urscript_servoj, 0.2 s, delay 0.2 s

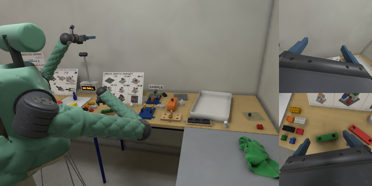R joints 58 -4 -84 100 -143 67 33, 537 454 95, 25 61 -75, 93 -37 0, 110. L joints -5 69 51 137 -140 76 40, 548 634 628, 93 37 -7, 37 -93 -2, 110. Torso joints 703. Base. Camera 133 -950 767, 43 82 -39, 87 -49 -9
servoj([1.0113, -0.0660, -1.4748, 1.7528, -2.4933, 1.1642, 0.5818]) # right
rq_move(1) # right
servoj([-0.0946, 1.1994, 0.8905, 2.3834, -2.4463, 1.3295, 0.6924]) # left
rq_move(0) # left
set_torso([0.703])
set_base([0.000, 0.000, 0.0000])

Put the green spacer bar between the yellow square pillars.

servoj([0.9820, -0.0717, -1.4996, 1.7148, -2.5186, 1.1232, 0.5687]) # right
set_base([0.000, 0.000, 0.0001])
